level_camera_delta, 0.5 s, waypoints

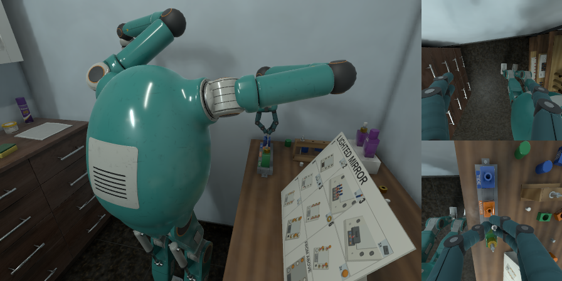R 239 407 908, 11 99 -4, 97 -12 -23, 0, tips 0 -9 145, 12 4 146, -12 9 147. L -375 240 1103, 0 100 0, 91 0 -42, 126, tips 0 75 145, 12 -74 147, -12 -74 147. Base. Camera 559, -1 45 90, 100 3 0

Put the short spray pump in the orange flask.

R501511504499500503500t500502499i500498499m500496499 L500500500 B500500500
